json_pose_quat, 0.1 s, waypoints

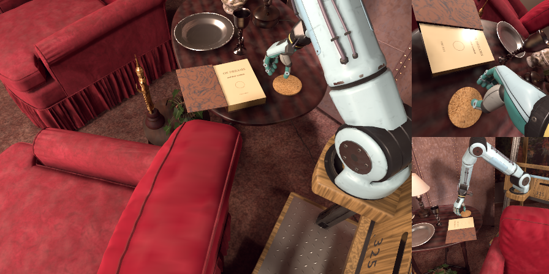R 573 -425 645, -18 2 -98, 98 -9 -18, 40, tips 15 19 124, 21 74 125, 4 74 125, -12 74 122, -28 77 109. Camera 341 369 1413, 33 -47 -82, -86 -51 -6
{"arm": {"position": [0.573, -0.425, 0.645], "rotation": [0.068, -0.735, -0.672, 0.060], "gripper": 0.040, "thumb": [0.015, 0.019, 0.124], "index": [0.021, 0.074, 0.125], "middle": [0.004, 0.074, 0.125], "ring": [-0.012, 0.074, 0.122], "little": [-0.028, 0.077, 0.109]}}

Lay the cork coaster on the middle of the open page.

{"arm": {"position": [0.573, -0.424, 0.639], "rotation": [0.067, -0.731, -0.676, 0.060], "middle": [0.004, 0.075, 0.125], "little": [-0.028, 0.076, 0.109]}}
